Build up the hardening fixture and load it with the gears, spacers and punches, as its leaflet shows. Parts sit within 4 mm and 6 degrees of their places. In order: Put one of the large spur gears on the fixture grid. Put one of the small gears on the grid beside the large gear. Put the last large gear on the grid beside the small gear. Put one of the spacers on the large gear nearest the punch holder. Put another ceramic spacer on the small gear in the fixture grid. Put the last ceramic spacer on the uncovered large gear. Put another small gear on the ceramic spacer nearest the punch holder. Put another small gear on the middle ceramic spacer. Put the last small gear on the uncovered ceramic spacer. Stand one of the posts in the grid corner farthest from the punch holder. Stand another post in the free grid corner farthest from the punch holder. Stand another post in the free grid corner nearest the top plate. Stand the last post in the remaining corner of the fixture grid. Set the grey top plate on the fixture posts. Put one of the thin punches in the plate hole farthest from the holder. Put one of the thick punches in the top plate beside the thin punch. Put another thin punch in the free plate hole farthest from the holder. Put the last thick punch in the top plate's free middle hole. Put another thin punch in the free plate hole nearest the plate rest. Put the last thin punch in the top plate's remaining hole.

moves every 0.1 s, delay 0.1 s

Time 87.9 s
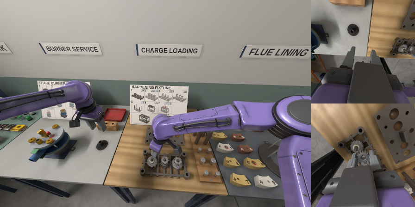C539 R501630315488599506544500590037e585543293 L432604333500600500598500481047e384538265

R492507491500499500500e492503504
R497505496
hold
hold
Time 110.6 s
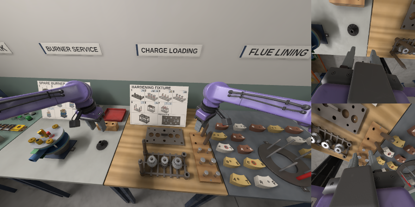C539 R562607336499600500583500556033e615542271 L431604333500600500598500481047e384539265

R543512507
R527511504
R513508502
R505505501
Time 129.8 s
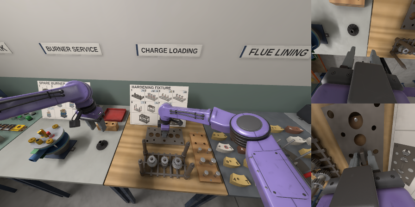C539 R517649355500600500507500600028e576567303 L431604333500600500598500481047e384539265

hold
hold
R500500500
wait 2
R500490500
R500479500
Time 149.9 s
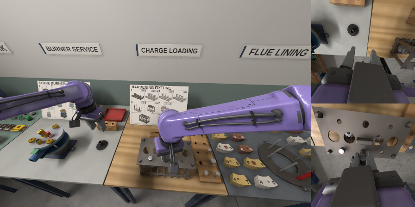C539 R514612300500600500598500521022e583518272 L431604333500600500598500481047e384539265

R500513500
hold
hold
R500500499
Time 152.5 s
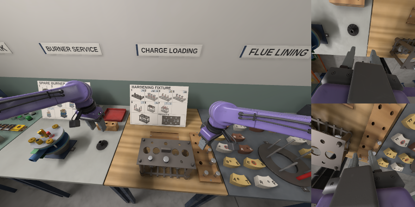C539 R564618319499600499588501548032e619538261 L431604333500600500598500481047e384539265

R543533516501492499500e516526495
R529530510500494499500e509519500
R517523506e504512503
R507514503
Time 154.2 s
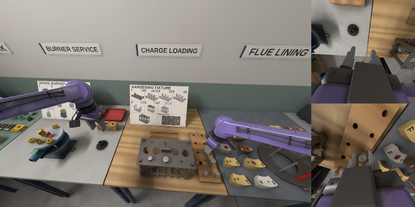C539 R578643324500600500583500557032e625552264 L431604333500600500598500481047e384539265

hold
R500500500500500500467
hold
hold
hold
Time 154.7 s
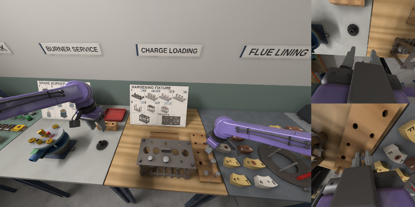C539 R578643324500600500583500556016e625552264 L431604333500600500598500481047e384539265

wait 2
R500488500e502498495
R499476500e501494493
R495466502e499490494
R488463505e494485500
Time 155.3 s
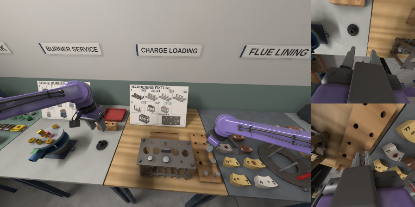C539 R578638324500600500583500556016e625552262 L431604333500600500598500481047e384539265

R475461511e484479511
R461459516e474473521
R450462517e466471527
R443464516e462473528
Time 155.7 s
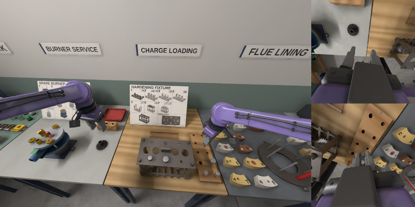C539 R568624328500600500583500556016e620545265 L431604333500600500598500481047e383539265

R440468512e460476526
R439471509e459478524
R438473505e457480521
R437475502e456482518
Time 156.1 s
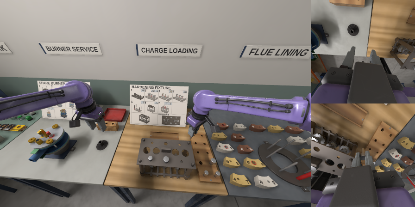C539 R547612333501600500583500556016e606535275 L431604333500600500598500481047e384539265

R436477497e456484515
R435478493e455485513
R436480488e455486510
R437483484e455488507
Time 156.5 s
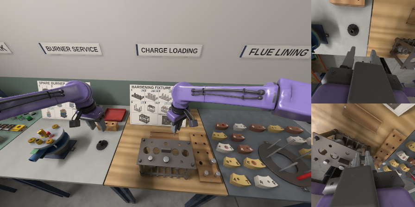C539 R524604331501600500583500556016e590529281 L431604333500600500598500481047e384539265

R439487481e457490504
R444492479e461493503
R458498481e471496502
R473503486
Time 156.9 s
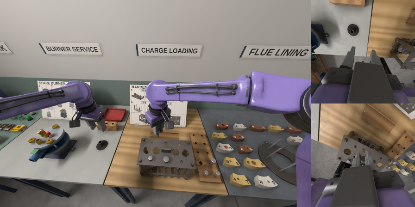C539 R503600325501600500582500557016e574525283 L432604333500600500598500481047e384539265

R488504492
R496504497
hold
R500501500
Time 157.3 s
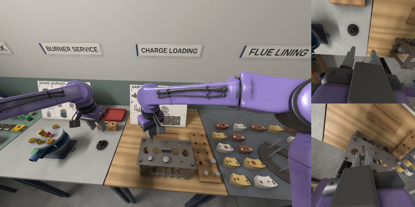C539 R497601322500600500583500556016e569525283 L431604333500600500598500481047e384539265

hold
hold
R501509500
R501518500
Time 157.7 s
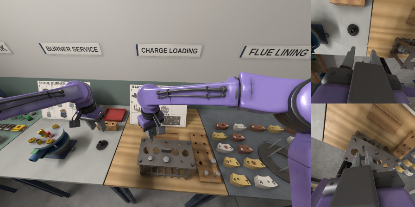C539 R498601322500600500583500556016e569525283 L431604333500600500598500481047e384539265

R501524500
R501524500
R501527500e498509508
R500528499e497511509
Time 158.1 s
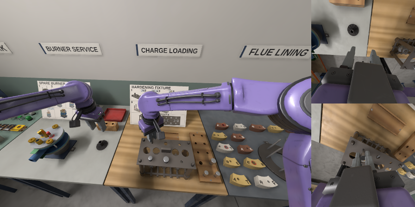C539 R498610322500600500583500556016e568527285 L431604333500600500598500481047e384539265

R500522500e497509508
R500514500e498505505
Re499502502
hold
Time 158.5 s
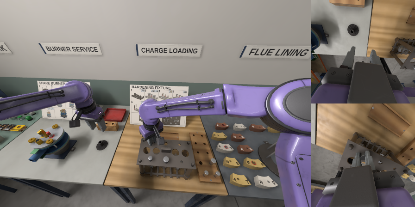C539 R498617322500600500583500556016e567530288 L431605333500600500598500481047e384539265

hold
hold
hold
R500500500500501500510
hold
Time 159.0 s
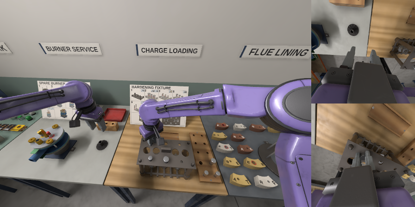C539 R498617322500600500583500556016e567530288 L431604333500600500598500481047e384539265

hold
hold
R501494500
R501484500
R505475499
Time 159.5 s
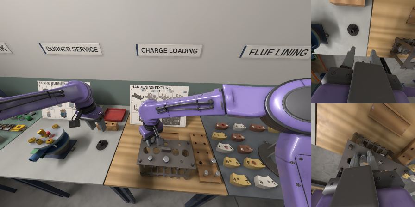C539 R498617322500600500583500556026e567529288 L431604333500600500598500481047e384539265

R512472498
R526476496e526491488
R542483493e540493485
R556491492e550495481
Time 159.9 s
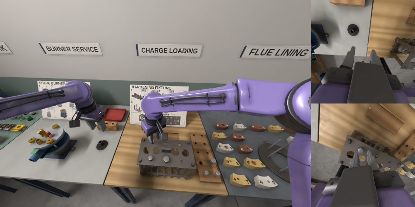C539 R502608321500600500583500556026e572526284 L432604333500600500598500481047e384539265

R564498490e554499478
R566503489e555504476
R565508489e554509475
R564512490500500499511e552513473
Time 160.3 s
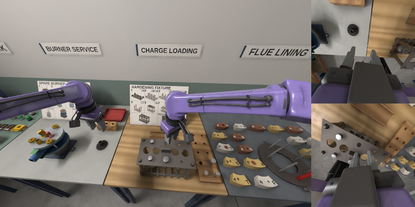C539 R522606318499600500583500556026e591525276 L431604333500600500598500481047e384539265

R564515490e550517472
R564518490e549522470
R564520489e547527468
R563524489e544532467
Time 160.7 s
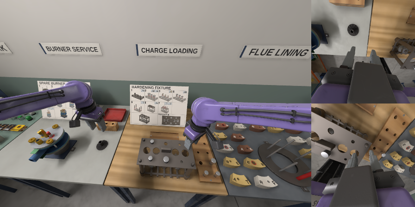C539 R545611315499600501583500556037e610531266 L431605333500600500598500481047e384539265

R561526490e541536466
R556531491e535539469
R550535492e529540473
R538534493499500499500e521534480
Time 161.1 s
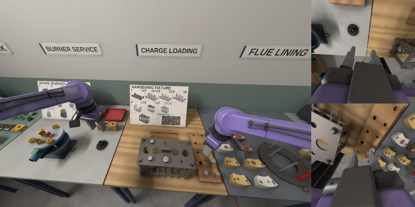C539 R567620311499600501583500556037e625544254 L431604333500600500598500481047e384539265

R525528496
R512519498
R505511500
R501505500
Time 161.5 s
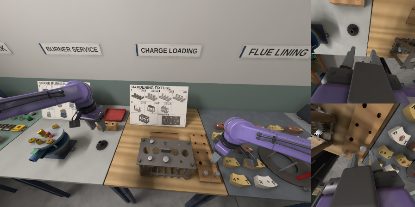C539 R577630310500600500583500556037e631554249 L431604333500600500598500481047e383539265

hold
hold
hold
R500512500
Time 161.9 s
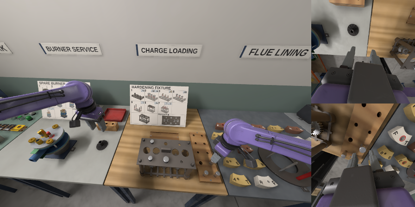C539 R578631310500600500583500556037e631554249 L431605333500600500598500481047e384539265

R499523500500499500500
R499529500
R499526501
R500518500
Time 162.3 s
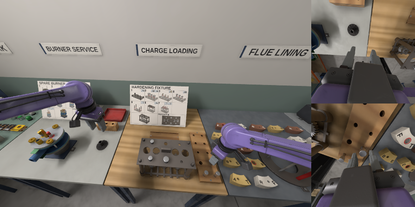C539 R578639310500600500583500556037e631554251 L431605333500600500598500481047e384539265

R500511500
hold
hold
hold
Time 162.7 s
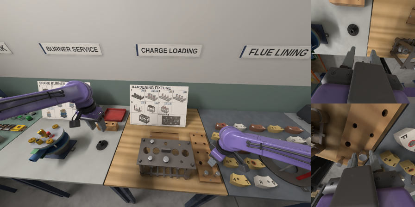C539 R578643310500600500583500556037e630555253 L431605333500600500598500481047e384539265

R500500500500500500463
hold
hold
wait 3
R500490500e502501495
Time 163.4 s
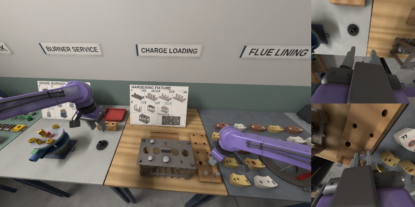C539 R578643310500600500583500556022e630555253 L431605333500600500598500481047e384539265

R499478500e502499492
R497464500500501500500
R494455500500502500500
R486449502500504500500
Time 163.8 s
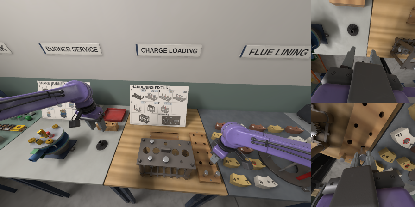C539 R577634310500600500583500556022e631554251 L431604333500600500598500481047e384539265

R476447504500507500500
R466449506500509500500e477461514
R459453508500509500500e472460518
R453458508500509500500e467460521
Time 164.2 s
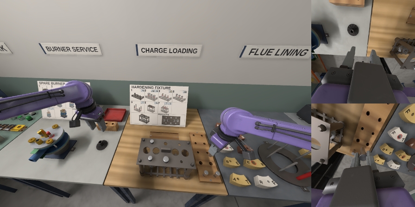C539 R568616311500600500587499549022e626544252 L431604333500600500598500481047e384539265

R450462509500509500500e462461521
R447467509500510501500e458464522
R444471509500510501500e456469522
R442475510500510501500
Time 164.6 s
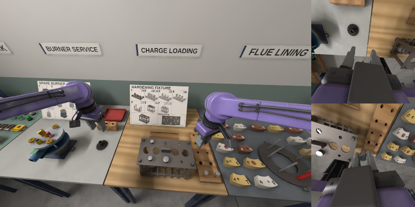C539 R551603314501600500592499538022e613530259 L431605333500600500598500481047e384539265

R440479510500509501500
R439485511500509501500
R440492510500509501500e449488522
R447502509501508501500e455495522
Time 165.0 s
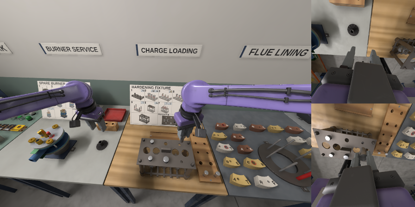C539 R529596318501600499596499527022e595520267 L431605333500600500598500481047e384539265

R457510507501506501500e464500520
R473514506
R486514503500502501500
R495511502
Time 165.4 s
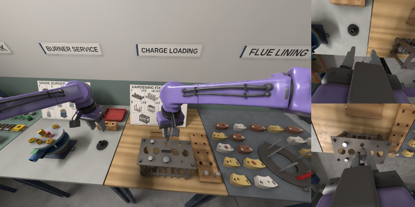C539 R515599320500600500598500521022e582519273 L432605333500600500598500481047e384539265

R499507500
hold
hold
hold
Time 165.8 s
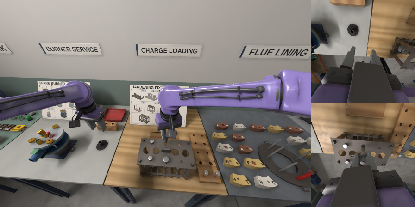C539 R515602320500600500598500520022e580519275 L431605333500600500598500481047e384539265

R500508501
R501517501
R501525500
R500526500
R500527500e497508510
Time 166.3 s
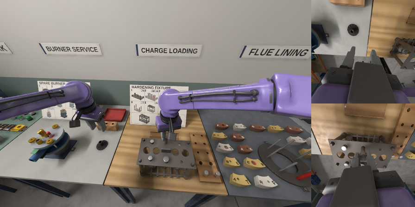C539 R515606320500600500598500520022e579521277 L431605333500600500598500481047e384539265

R500527500e497509511
R500521499e498507508
R500513500e498504505
Re499502502
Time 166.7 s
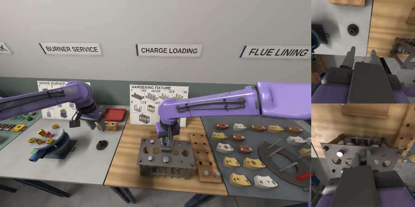C539 R515616320500600500598500520022e578523280 L431605333500600500598500481047e384539265

hold
hold
hold
R500500500500500500510
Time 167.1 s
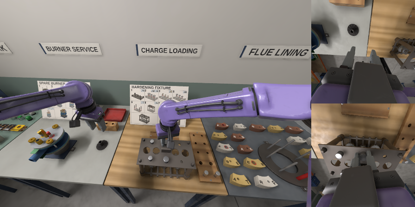C539 R515617321500600500598500520022e578524281 L431604333500600500598500481047e384539265

R500500500500500500509
hold
hold
R500498499
R500489499
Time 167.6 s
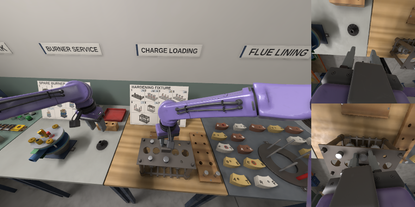C539 R515617321500600500598500520031e578524281 L431604333500600500598500481047e384539265

R501477499501499500500
R505467498501493500500
R509463496502486500500e520494486
R515469494502481501500
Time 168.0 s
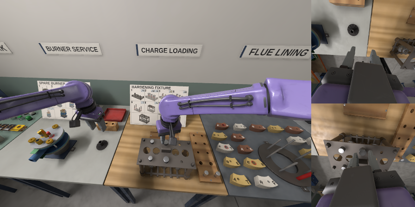C539 R516609320500600501597500525031e580522278 L432604333500600500598500481047e384539265

R519479493503479501500
R523489491503478501500
R524495490503477501500
R524500489502477501500
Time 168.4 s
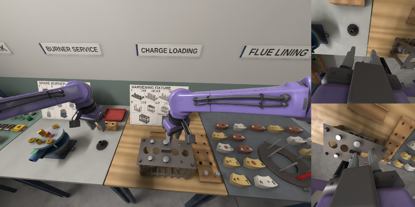C539 R522602317498600504587500549031e590522273 L431605333500600500598500481047e384539265

R524503489502477502500e536517491
R524506489502478502500e536520491
R524508490502478502500e535523491
R523510490502478502500
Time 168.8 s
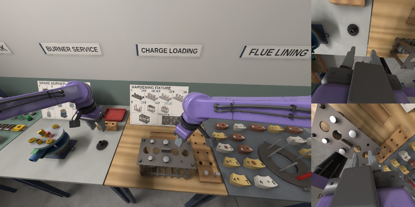C539 R531603314494600506570500572031e603527269 L431605333500600500598500481047e384539265

R522511490502477502500
R521511489502477502500
R522512489501477502500
R522513489501478503500
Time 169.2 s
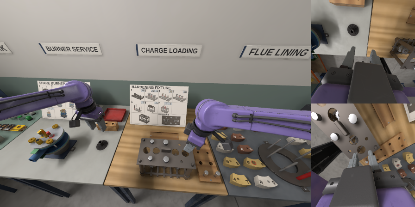C539 R539607310489599506547500588031e615536265 L431604333500600500598500481047e384539265

R521514489501478503500
R520515489501478503500
R520515490501477503500
R520515489500477503500
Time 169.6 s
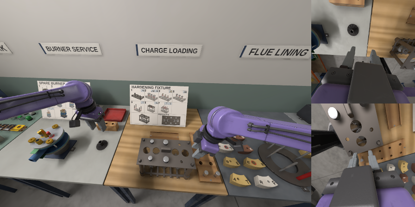C539 R546612306483599504520500598031e624546259 L431604333500600500598500481047e384539265

R520515490500477503500
R520516489500477503500
R519517489500478503500
R519518489499478503500
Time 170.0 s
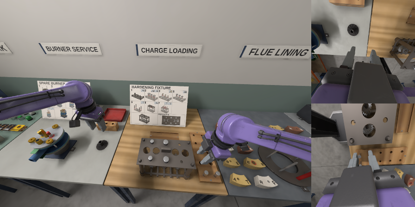C539 R554617302479598499492500600031e631556252 L431604333500600500598500481047e384539265

R518518490499478502500
R518520490499478502500
R518521490499480502500
R515521491499486502500
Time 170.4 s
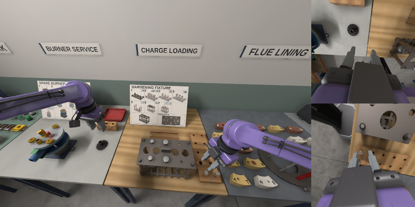C539 R560624299477597492465500594031e634563247 L431604333500600500598500481047e384539265

R510518493500491501500
R505512496
R502507498
hold
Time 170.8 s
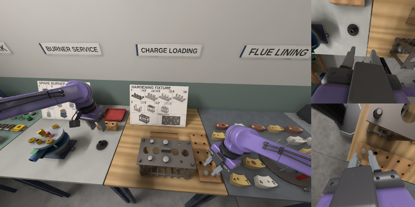C539 R564630296476597489455499589031e635568243 L431604333500600500598500481047e384539265

hold
hold
R498511500499500500500
R496522499
R496528499
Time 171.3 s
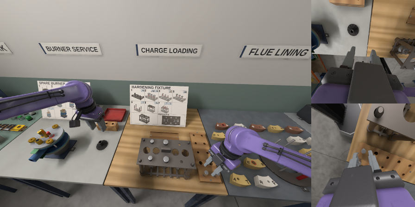C539 R564631296477597489455500589031e635568244 L431604333500600500598500481047e384539265

R497526499
R498518499e499505505
R499510499
R499504499
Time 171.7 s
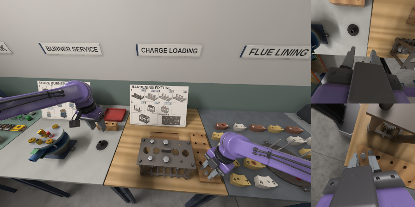C539 R563641296477596488455501589031e635569246 L431604333500600500598500481047e384539265

hold
hold
R500500500500500500468
hold
